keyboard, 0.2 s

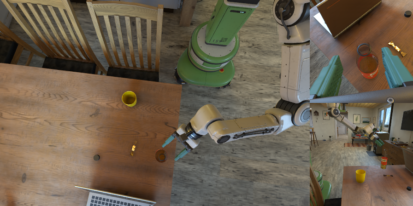R 67 765 -40, -58 59 -56, -69 0 72, 64. Camera 1022, -1 98 21, 100 1 0

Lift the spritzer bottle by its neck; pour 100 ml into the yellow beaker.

> a15 f20 s13
